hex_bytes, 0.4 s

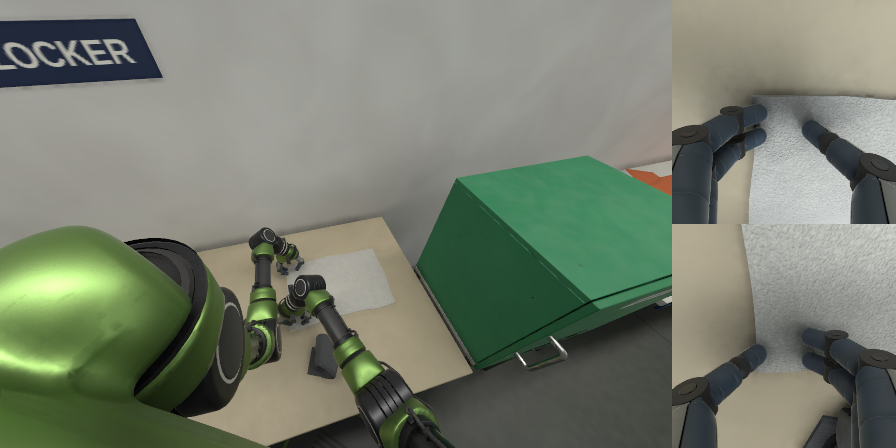R -146 846 315, 0 100 0, 96 0 27, 30, tips 0 -24 145, 12 23 147, -12 23 146. L -195 845 537, 0 100 0, 96 0 27, 30, tips 0 24 145, 12 -23 146, -12 -22 147. Base. Head 28 46. Camera 1665, 0 72 69, 100 0 0

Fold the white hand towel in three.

8048087FE800800800E4C8008967D38007987E48007987DF7FF7FE816800800800E638007717D38008657E380086F7E1800800800800800
